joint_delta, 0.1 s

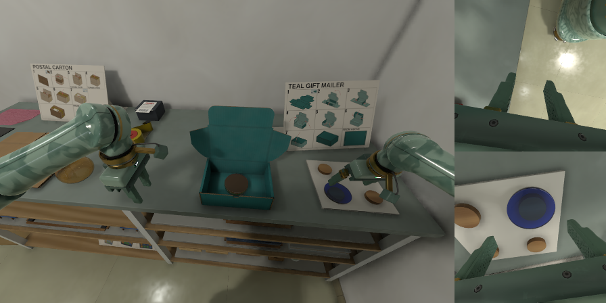R joints 53 61 -50 101 91 -93 -125, 517 -363 934, 30 4 -95, -11 99 1, 106. L joints 58 55 -49 126 132 -140 25, 384 258 1000, -1 0 -100, -100 0 1, 43. Torso joints 350. Base. Head 5 43. Camera 144 6 1391, 72 6 -69, 9 -100 0

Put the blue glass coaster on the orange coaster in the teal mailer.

R500499499500498500501500 L502499498500501499502500 B500500500
